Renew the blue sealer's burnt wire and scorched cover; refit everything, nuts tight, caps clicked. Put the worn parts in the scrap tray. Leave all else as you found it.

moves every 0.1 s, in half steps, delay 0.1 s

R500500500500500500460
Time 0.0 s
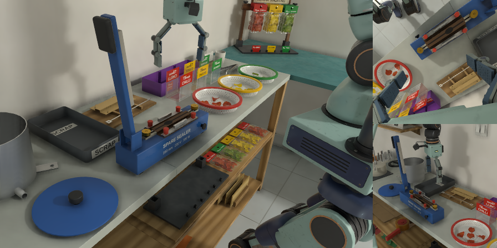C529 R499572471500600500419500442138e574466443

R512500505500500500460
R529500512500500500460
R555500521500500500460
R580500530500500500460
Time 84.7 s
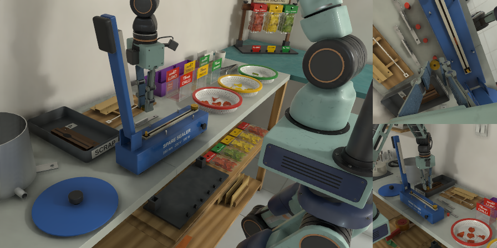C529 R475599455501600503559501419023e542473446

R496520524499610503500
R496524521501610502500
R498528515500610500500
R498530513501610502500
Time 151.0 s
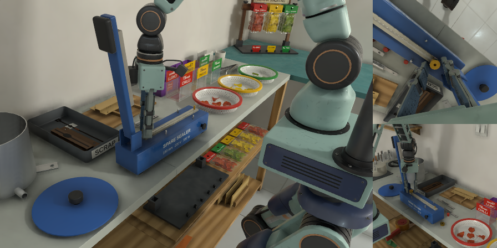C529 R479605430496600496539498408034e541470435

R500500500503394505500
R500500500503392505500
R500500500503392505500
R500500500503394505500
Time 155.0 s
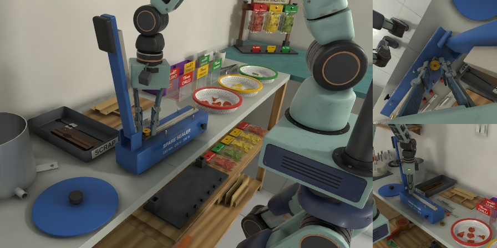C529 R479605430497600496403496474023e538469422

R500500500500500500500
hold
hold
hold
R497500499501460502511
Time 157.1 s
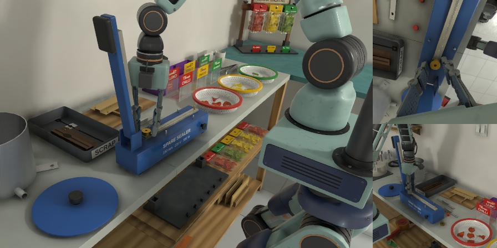C529 R479605430497600496600503505034e542473446

R502500499503394505500
R500500500503394505500
R500502500503392505500
R500502500503392505500
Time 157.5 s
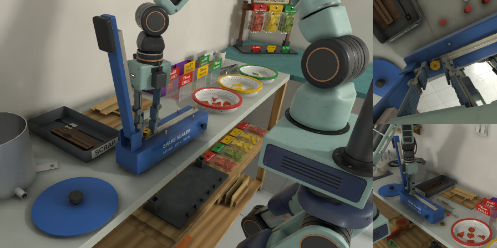C529 R479605430497600496565505576034e544476454

R500500500502396503500
R500500500502416503500
R500500500502448503485
R502500499500506500500
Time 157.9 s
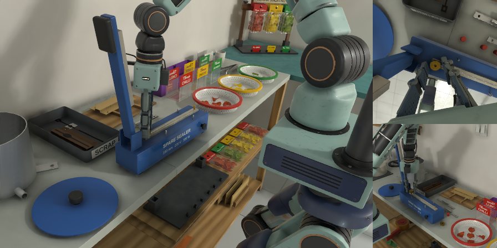C529 R479605430497600496495504600034e545481463

R500500500498564497500
R500500500497596495500
R499500498497608495500
R499500498495608496500
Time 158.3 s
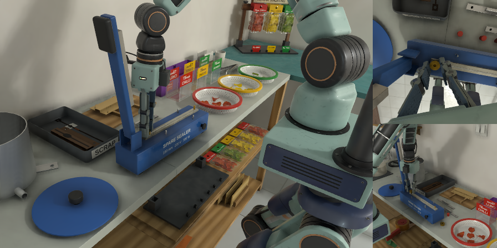C529 R479605430497600496529505596024e544479459

R499500498495608496500
R499500498497608495500
R499500498497610495500
R497500499497608495500
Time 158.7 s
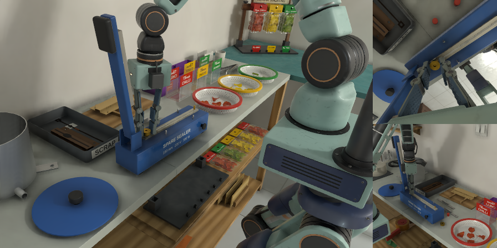C529 R479605430497600495585505552024e543474450

R497500499497608495500
R497498499498610497500
R497498499498608497500
R497498499495608496500
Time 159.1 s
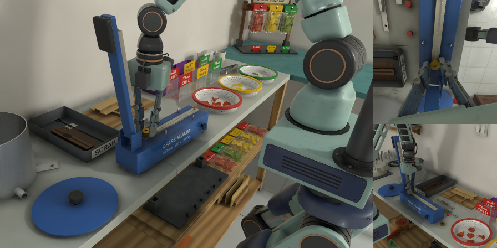C529 R479605430497600496593501462024e542471442

R497498499495608496500
R497498499497610495500
R497498499497610495500
R497498499495608496500
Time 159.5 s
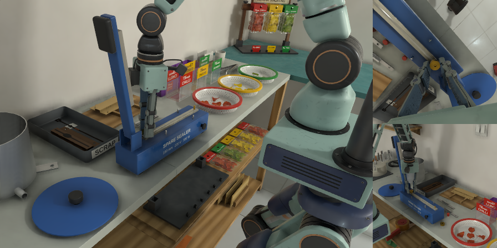C529 R479605430497600496535498406024e540470434

R497498499495608496500
R497498499495608496500
R497498499496608498500
R497498499496608498500
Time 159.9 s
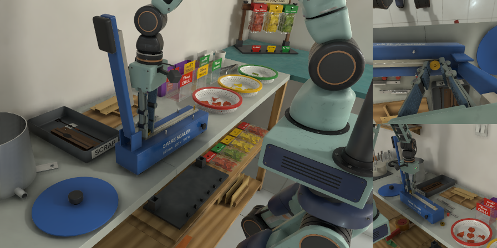C529 R479605430498600496455495411024e539469428

R497498499496604498500
R497498499496578498500
R497498499499542498510
R497498499500486500500
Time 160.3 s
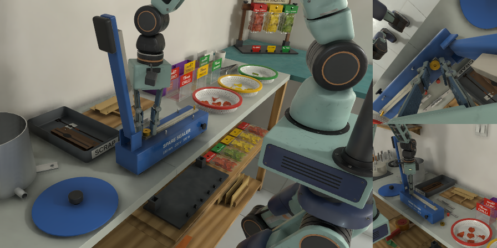C529 R479605430497600496407495464024e538469422

R500500500502434503500
R501502502503406505500
R500500500503394505500
R500500500505392504500
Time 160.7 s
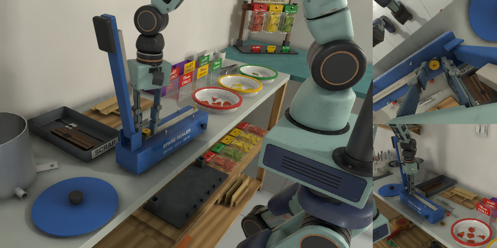C529 R479605430496600496426494433034e539469425

R500500500505394504500
R502500499503394505500
R500500500502392503500
R501502502504392502500e504508537
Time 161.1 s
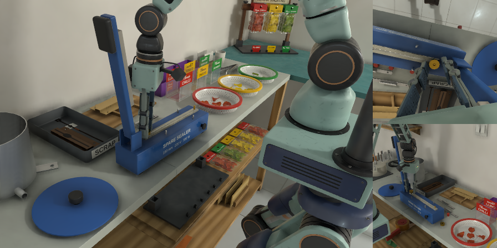C529 R479605430496600496499496400034e540469431

R500502500505394504500
R500500500503394505500
R502500499503394505500
R500500500503392505500
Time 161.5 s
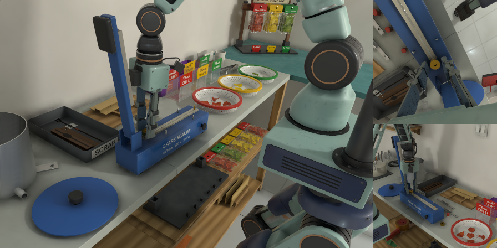C529 R479605430497600496572499430034e541471439

R500500500503392505500
R500500500503394505500
R500500500505394504500
R500500500505394504500
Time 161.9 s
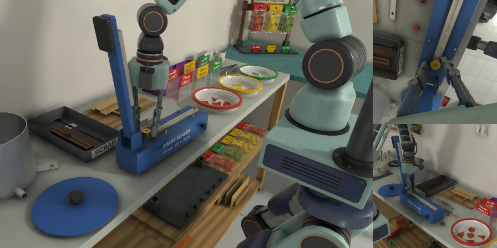C529 R479605430496600496600504505034e542473446

R500500500503392505500
R501500502502394503500
R500502500502398503500
R500502500502416503500
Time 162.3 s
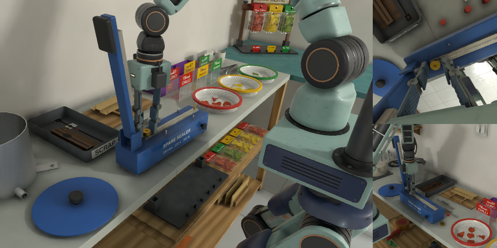C529 R479605430497600496565505576034e544476455

R500500500502440503500
R500500500501468502500
R500500500
R500500500500498500500
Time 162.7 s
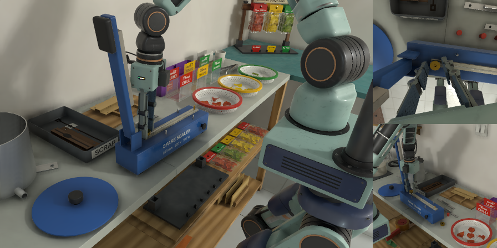C529 R479605430497600496523505597034e544480460

hold
hold
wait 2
R499500498
hold
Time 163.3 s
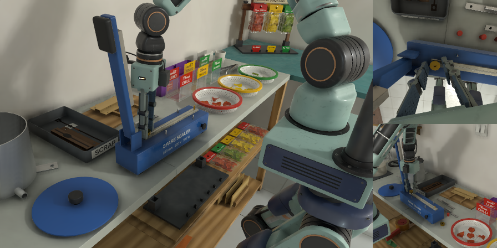C529 R479605430497600496522505597034e544480460

hold
hold
R500500500499540498485
R500500500498580497500
R499500498498598497500
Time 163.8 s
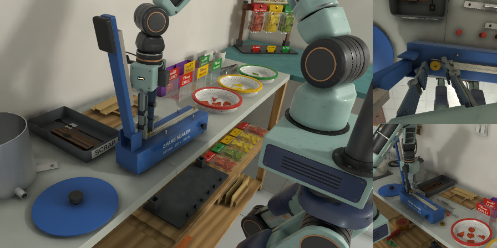C529 R479605430497600496533505594032e544479459

R498500497495604496500
R498500497495610496500
R498500497495610496500
R498500497497608495500
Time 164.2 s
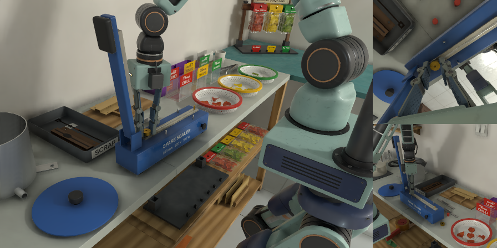C529 R479605430497600496585505552024e543475450

R498498497497608495500
R498498497496610498500
R497498499496610498500
R497498499497608495500
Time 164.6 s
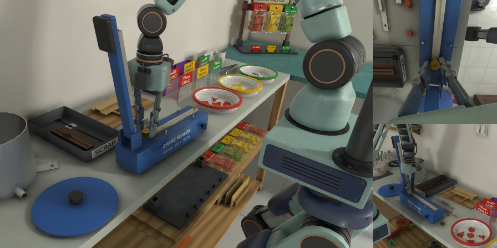C529 R479605430497600496593502462023e542472442

R497498499497610495500
R497498499495608496500
R497498499495608496500
R497498499495610496500
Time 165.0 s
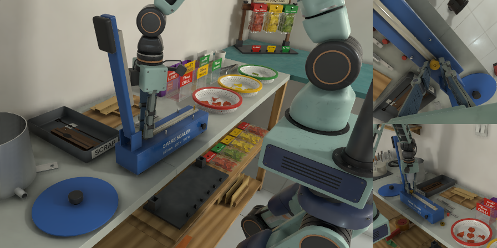C529 R479606430496600496536498407023e540470434

R499498498495608496500
R499498498495608496500
R498498497495610496500
R498498497495610496500
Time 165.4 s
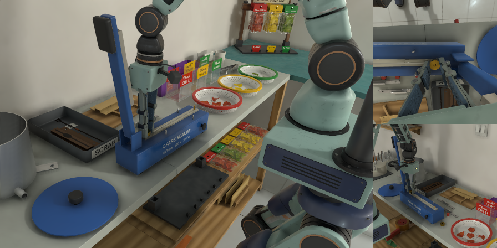C529 R479606430496600496465495407023e539469428

R498498497495604496500
R498498497495578496500
R498498497497542499511
R498498497501486502500
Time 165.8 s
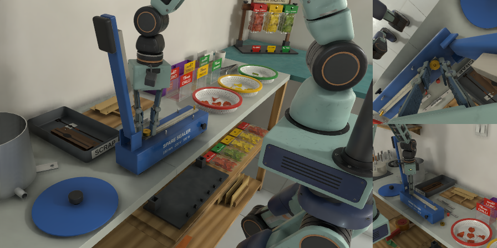C529 R479606430497600496407496464023e538469422

R498498497502434503500
R500498500502406503500
R501500502502396503500
R502500499505392504500
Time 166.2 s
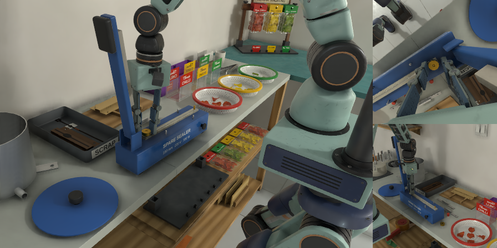C529 R479605430496600496426495433034e539469425

R502500499505394504500
R500500500503394505500
R500502500502394503500
R501502502504394502500e504506537
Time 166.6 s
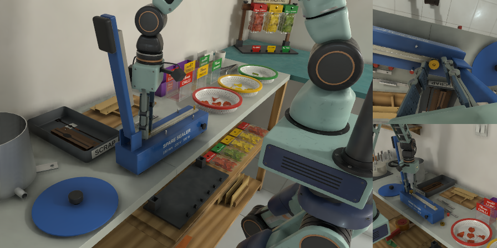C529 R479605429496600496499496400034e540469431

R500500500503392505500
R500500500503392505500
R500500500503394505500
R500500500503394505500
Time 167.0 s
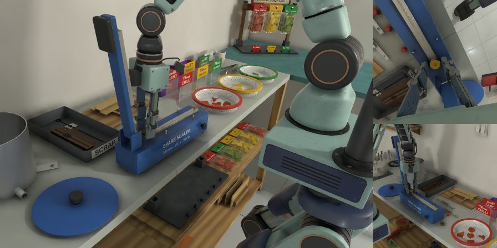C529 R479605430497600496572499431034e541471439

R501500502505392504500
R502500499505394504500
R499500498503394505500
R500500500503392505500
